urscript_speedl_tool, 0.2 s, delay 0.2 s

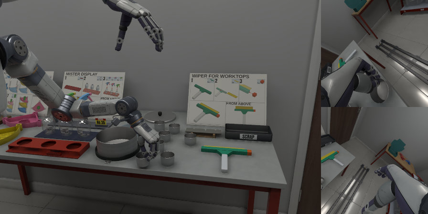R -62 75 734, 0 100 0, 98 0 -20, 96, tips 15 -12 123, 21 106 124, 4 106 125, -13 107 122, -28 104 102. L -67 531 934, -3 100 2, -88 -4 47, 0, tips 15 -40 124, 24 -53 126, 6 -53 125, -10 -40 64, -21 -39 57. Base. Camera 583, -1 33 95, 100 4 0

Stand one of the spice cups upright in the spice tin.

speedl(in_tool([0.000, 0.000, 0.000, 0.00, 0.00, 0.00]), a=5) # right
rq_move(0) # right
set_thumb([0.000, 0.000, 0.000]) # right
set_index([0.000, 0.000, 0.000]) # right
set_middle([0.000, 0.000, 0.000]) # right
set_ring([0.000, 0.000, 0.000]) # right
set_little([0.000, 0.000, 0.000]) # right
speedl(in_tool([-0.062, 0.146, -0.127, -0.04, 0.01, 0.19]), a=5) # left
rq_move(255) # left
set_thumb([-0.001, 0.002, 0.000]) # left
set_index([-0.002, -0.006, 0.002]) # left
set_middle([0.002, -0.004, 0.005]) # left
set_ring([0.000, 0.000, -0.009]) # left
set_little([-0.001, -0.001, -0.006]) # left
set_base([0.000, 0.000, 0.00])
